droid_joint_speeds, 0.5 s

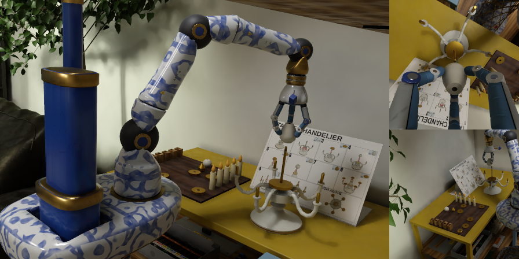R joints 32 20 -6 82 2 78 -122, 440 -278 312, 0 0 -100, 10 100 0, 45, tips 0 -30 146, 27 15 146, -27 16 146. Torso joints 509. Base. Camera -631 -772 582, 75 62 -25, 65 -76 7

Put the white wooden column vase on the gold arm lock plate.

[0.04, -0.02, -0.01, 0.13, 0.00, -0.10, -0.05, 0.79, 0.000, 0.000, 0.000, 0.000, 0.000, 0.000, -0.002, -0.002, -0.001, 0.000, 0.000, 0.000, 0.000]
